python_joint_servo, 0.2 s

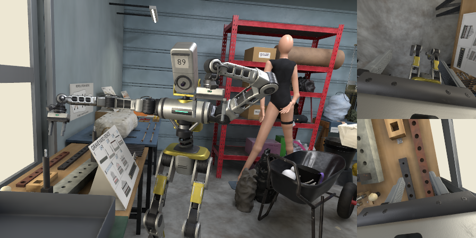R joints 97 101 -93 60 -75 83 -60, 287 -697 184, 33 12 -93, 32 -95 -1, 58. L joints 145 44 -113 105 131 -98 56, 357 188 398, 0 0 -100, 0 -100 0, 110. Torso joints 358. Base. Camera 1287 337 541, -94 -28 -17, -30 95 7
right.servo_j([1.693, 1.762, -1.619, 1.047, -1.308, 1.445, -1.054])
right.gripper.move(0.058)
left.servo_j([2.536, 0.765, -1.971, 1.833, 2.289, -1.708, 0.979])
left.gripper.move(0.110)
torso.move(0.358)
base.move(0.000, 0.000, 0.000)

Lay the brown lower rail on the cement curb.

right.servo_j([1.624, 1.659, -1.782, 0.906, -1.150, 1.289, -1.161])
